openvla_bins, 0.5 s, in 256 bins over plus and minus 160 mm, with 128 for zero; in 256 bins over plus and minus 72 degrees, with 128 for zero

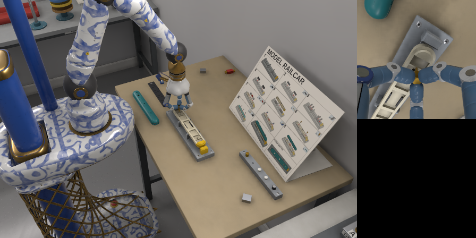R 2 -43 1358, 4 74 67, 91 -31 29, 7, tips 0 -11 131, 10 6 132, -10 6 131. Base. Camera 950, -3 -74 -67

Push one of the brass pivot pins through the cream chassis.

128 130 130 128 128 128 0 128 128 128 128 128 128 128 128 128 128 128 128
